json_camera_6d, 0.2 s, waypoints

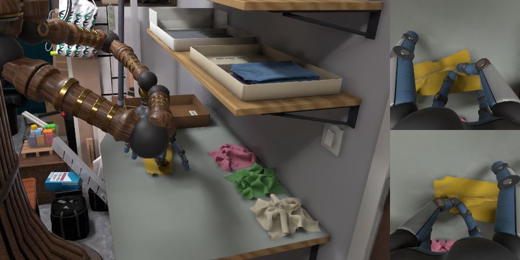R -143 128 1471, -3 91 42, 34 -39 86, 0, tips 0 -1 177, 115 0 177, 2 17 175, -116 0 177. L -204 55 1623, -2 92 39, -65 -31 69, 0, tips 0 19 175, 116 0 177, 2 0 177, -116 0 177. Camera 1552, 3 -91 -41
{"right": {"position": [-0.143, 0.128, 1.471], "rotation": [-0.941, -0.169, 0.293, 0.337, -0.388, 0.858], "gripper": 0.000, "thumb": [0.000, -0.001, 0.177], "index": [0.115, 0.000, 0.177], "middle": [0.002, 0.017, 0.175], "ring": [-0.116, 0.000, 0.177]}, "left": {"position": [-0.204, 0.055, 1.623], "rotation": [-0.758, 0.241, -0.607, -0.653, -0.308, 0.693], "gripper": 0.000, "thumb": [0.000, 0.019, 0.175], "index": [0.116, 0.000, 0.177], "middle": [0.002, 0.000, 0.177], "ring": [-0.116, 0.000, 0.177]}}

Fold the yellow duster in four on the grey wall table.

{"right": {"position": [-0.140, 0.119, 1.467], "rotation": [-0.942, -0.149, 0.302, 0.337, -0.407, 0.849], "gripper": 0.000, "thumb": [0.000, 0.024, 0.158], "index": [0.116, 0.000, 0.177], "middle": [0.000, -0.016, 0.151], "ring": [-0.116, 0.000, 0.177]}, "left": {"position": [-0.200, 0.047, 1.622], "rotation": [-0.764, 0.257, -0.592, -0.646, -0.297, 0.704], "gripper": 0.000, "thumb": [0.000, -0.002, 0.161], "index": [0.116, 0.000, 0.177], "middle": [0.000, 0.035, 0.146], "ring": [-0.115, 0.000, 0.177]}}
